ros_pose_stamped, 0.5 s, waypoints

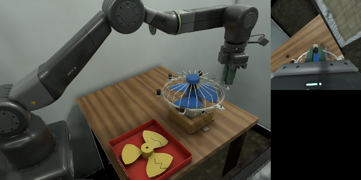R 801 -60 181, 0 0 -100, -32 -95 0, 16. Camera 308 -524 571, 22 81 -55, 94 -33 -11
pose: {position: {x: 0.8009, y: -0.0603, z: 0.1810}, orientation: {x: 0.987, y: -0.160, z: -0.001, w: 0.001}}
gripper: {position: 0.0159}

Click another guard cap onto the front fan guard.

pose: {position: {x: 0.8004, y: -0.0587, z: 0.1725}, orientation: {x: 0.987, y: -0.160, z: 0.001, w: 0.000}}
gripper: {position: 0.0087}
